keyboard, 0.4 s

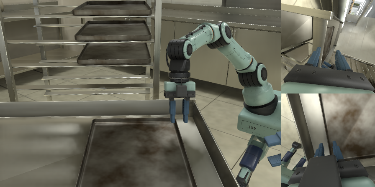R 126 427 794, 1 97 -25, -100 0 -4, 31. L 310 375 537, -94 33 5, -33 -95 -1, 49. Camera 1297, 0 39 92, 100 0 0

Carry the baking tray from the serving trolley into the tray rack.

R> f29 s8
